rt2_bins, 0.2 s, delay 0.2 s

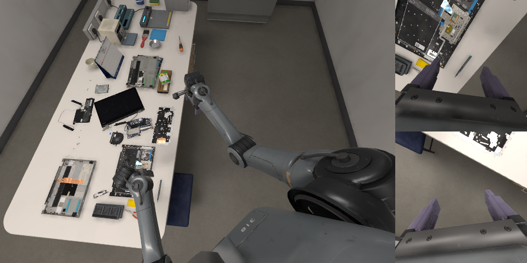R 566 -295 271, 4 3 -100, 99 -15 3, 94. L 434 144 184, 4 -3 -100, -35 -94 2, 84. Base. Camera 203 -35 1013, 28 -23 -93, -63 -78 0

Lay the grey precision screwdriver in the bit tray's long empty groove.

0 128 128 128 128 128 128 0 120 131 122 123 120 122 33 128 128 128
